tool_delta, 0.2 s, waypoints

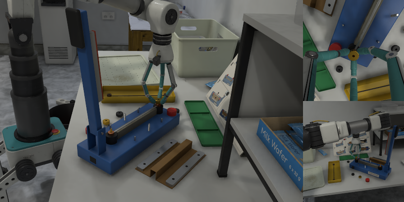R 45 484 959, 0 100 0, -74 0 67, 19, tips 0 -16 198, 14 7 199, -13 9 199. Base. Camera 1282, 2 45 89, 100 -4 0

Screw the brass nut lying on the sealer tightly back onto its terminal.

R500500501500500574485t500510497i485494495m513490495 B500500500
